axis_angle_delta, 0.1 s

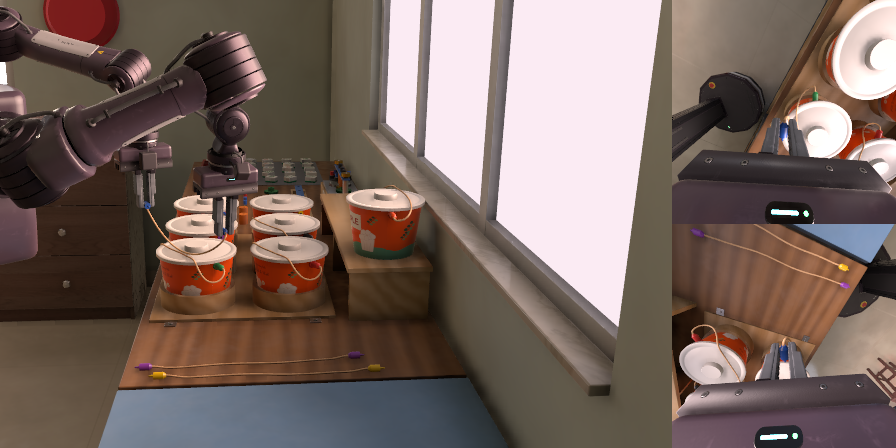R 473 -141 231, 3 13 -99, -97 26 0, 12. L 478 138 229, 0 0 -100, 97 -26 0, 12. Base. Camera -374 -1247 644, 69 66 -28, 70 -72 2

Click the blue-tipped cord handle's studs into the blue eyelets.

right position: -1.6 1.6 -0.1; rotation: 0.00 0.01 1.00 9.0; gripper: 0.8
left position: 0.7 2.1 -0.1; rotation: 0.00 0.01 1.00 9.0; gripper: 0.8
base: 0.0 0.0 0.0
